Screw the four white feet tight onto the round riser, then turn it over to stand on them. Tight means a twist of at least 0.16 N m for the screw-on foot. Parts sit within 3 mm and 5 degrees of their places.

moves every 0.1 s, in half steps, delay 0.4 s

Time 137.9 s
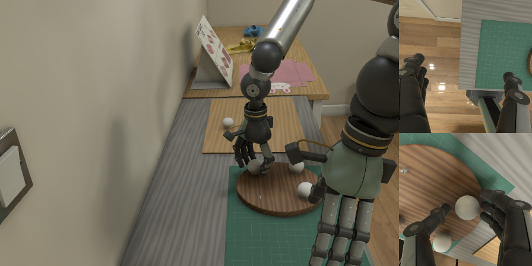C527 R530644473500600500446500584050t500466645i523532647m500533647r477532647e576523512 L538601358475597503511499599126t500576645i523426647m500426647r477426647e605517303

R502500501498504499500t500510500i500495500m500490500r500495500e499514511
Rt500505500i500495500m500495500r500495500e499516509
R502498501500502500500t500505500i500495500m500501500r500495500
R502498501500504500500t500504499i500498500m500496499r500498500e498516507
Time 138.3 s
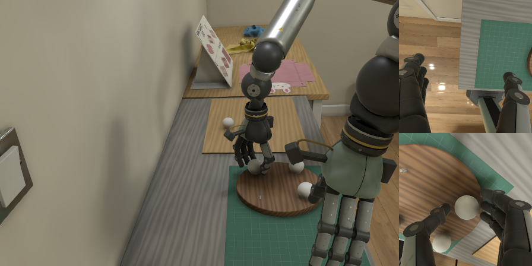C527 R530644473500600501446499584049t500466645i523532647m500533647r477532647e576523512 L538601358475597503511499599126t500576645i523426647m500426647r477426647e605517303

R502498501500514500500t500514495i500494498m500490497r500494498e498524513
R501498502500534500500t500522491i500490497m500484496r500490497
R499498502500562500500t500522491
R497498503500592500500t500520492i500493498m500482495r500493498
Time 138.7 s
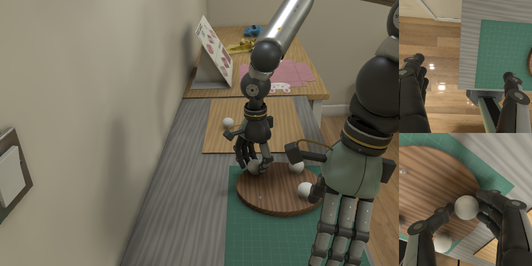C527 R530644473500600500448500585038t500473645i523525647m500529647r477525647e576525514 L538601359475597503511499599126t500576645i523426647m500426647r477426647e605518303

R499498502498610501500t500518494i500497499m500481495r500495499
R499498502498618501500t500516495i500498500m500481496r500496499
R499498502498618499500t500514495i500499500m500482496r500497499
R501500504499618498500t500513496m500485497
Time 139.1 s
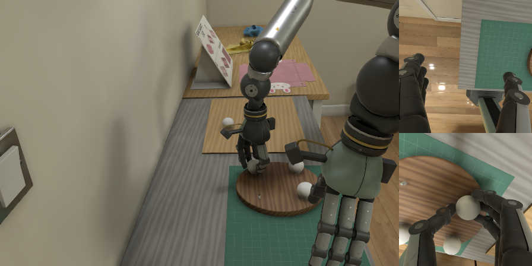C527 R529644473500600500472500596035t500477644i523518645m500530647r477519645e576530517 L538601358475597503511499599126t500576645i523426647m500426647r477426647e605518303

R501500504500618500500t500512496i500501500m500487497r500498499e499522504
R504498505500618500500t500511497m500486497r500499500
R504498505498618501500t500510497m500485497
R504500507498620501500
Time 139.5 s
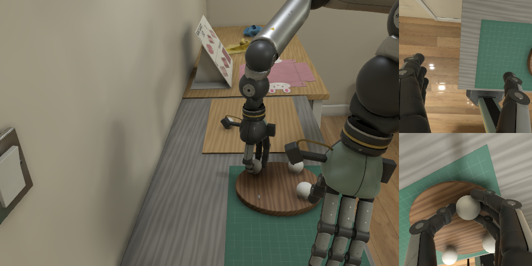C527 R528644474500600500554500584035t500477644i523517645m500530647r477519645e576537521 L538601358475597503511499599126t500576645i523426647m500426647r477426647e605518303

R504500507498616501500t500509497r500499500
R506500505499616498500e498508501
R506498505499614498500i500501500m500486497
R507498502500614500500e501506502 Le495498504
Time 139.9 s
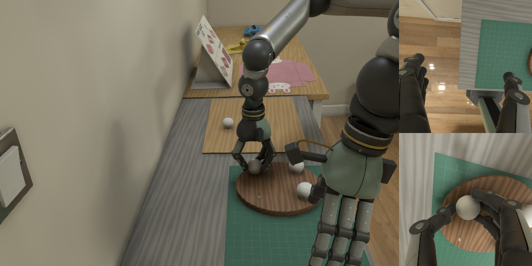C527 R528644474500600500598500522035t500477644i523518645m500530647r477519645e576542523 L538601358475597503511499599126t500576645i523426647m500426647r477426647e605518303

R507500502498612501500e500498500 Le495500504
R507498502498612501500e499498498 Le495500504
R506498500500614500500e497498497
R506498498499614498500
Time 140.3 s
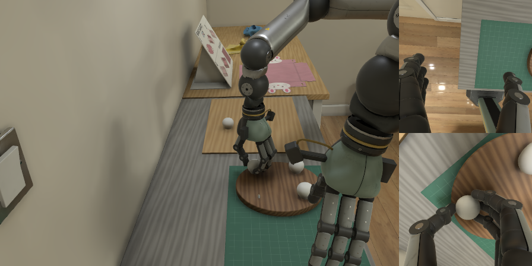C527 R529644475500600500579500439035t500477644i523518645m500530647r477519645e577546525 L538601358475597503511499599126t500576645i523426647m500426647r477426647e605517303

R506498498498612499500e499500496 Le495498504
R506500498498612501500e498496499
R505498496500612500500e498496492
R503498497500614500500e496502493
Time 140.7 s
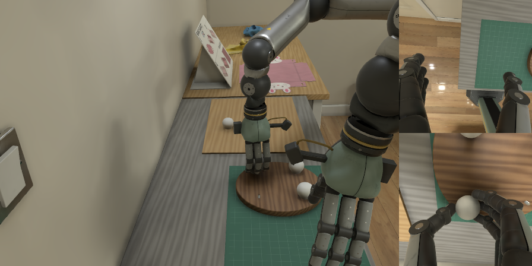C527 R530644475500600500495500400035t500476644i523519645m500529647r477519645e577546525 L538601358475597503511499599126t500576645i523426647m500426647r477426647e605518303

R503498497498614501500e498500494 Le495498504
R501498498498614501500
R501498498498612499500e498520499
R502498499499580498500
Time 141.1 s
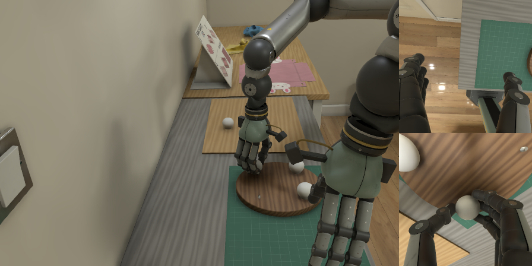C527 R530644474500600500429500429035t500476644i523519645m500529647r477519645e577545525 L538601358475597503511499599126t500576645i523426647m500426647r477426647e605518303

R500498500500534500500
hold
R502498501
hold
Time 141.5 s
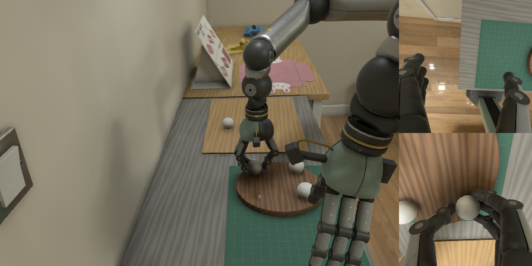C527 R530644474500600500400500506035t500476644i523519645m500530647r477519645e577547525 L538601358475597503511499599126t500576645i523426647m500426647r477426647e605518303

Rt500508498i500499500m500488498
Rt500504499m500495499
R502498501500502500500t500499500i500501500m500501500r500501500e498494494
Re496486493
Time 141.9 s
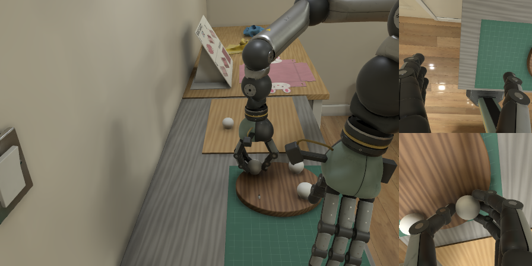C527 R530644473500600500405500531036t500476644i523519645m500530647r477519645e577548525 L538601358475597503511499599126t500576645i523426647m500426647r477426647e605518303

R502498501500498500500t500499500i500502500r500501500
R502498501500480500500t500499500i500502500m500501500r500502500e496488495
R502500501500456500500t500498500i500503500m500502500r500503500
R501498502501426502500t500493500i500508501m500506500r500509501
R501498502501398502500t500492500i500510501r500511501e498476492
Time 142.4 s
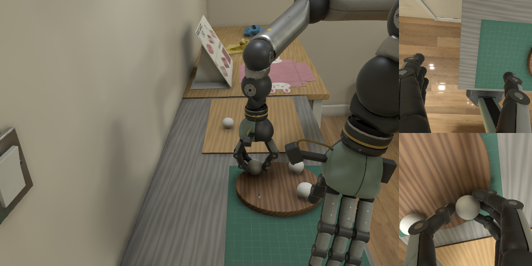C527 R530644473500600500405500532039t500475645i523520645m500531647r477520645e577546525 L538601358475597503511499599126t500576645i523426647m500426647r477426647e605518303

R501498504500386500500m500503499
R499498504500384500500m500500499
R499498504501386502500i500503500m500498499
R499498504501382502500m500497500
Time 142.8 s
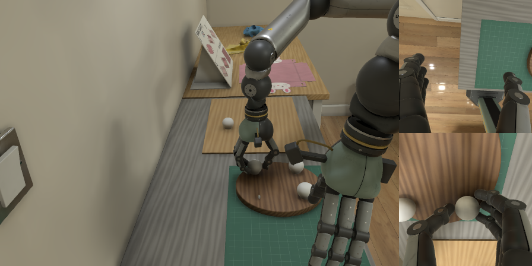C527 R530644473500600500400500491046t500471645i523525646m500535647r477525646e577544524 L538601358475597503511499599126t500576645i523426647m500426647r477426647e605518303

R501498502500384500500m500497500
R502498499500384500500t500499500e497468476
R500498500501380502500
R501498502501380502500
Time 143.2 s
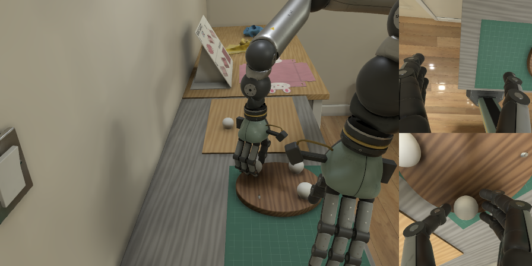C527 R530644474500600500444500417051t500467645i523532646m500535646r477532646e576538522 L538601358475597503511499599126t500576645i523426647m500426647r477426647e605518303

R501498502501384502500
R502498499501384502500e497472470
R502500499501384502500
R502498501500386500500e498492486
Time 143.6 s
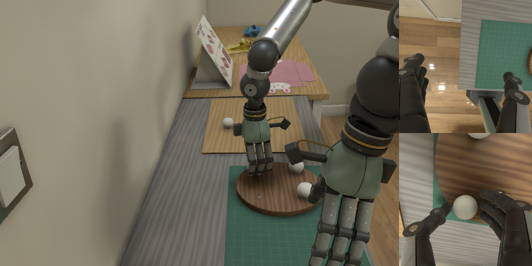C527 R529644474500600500529500404049t500466645i523532646m500533646r477532646e576531518 L538601358475597503511499599126t500576645i523426647m500426647r477426647e605518303

R502498501500386500500e498508499
R502500501501388502500e499502496
R502500501501386502500e498502494
R502498499501388502500e498508499
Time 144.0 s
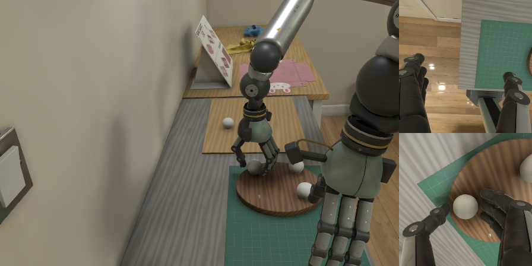C527 R529644474500600500587500451049t500466645i523532646m500533646r477532646e576525514 L538601358475597503511499599126t500576645i523426647m500426647r477426647e605518303

R504498499501390502500e498506499
R504498501501390502500e499502496
R502498501501388502500e499502496
R502498501500386500500e498508499
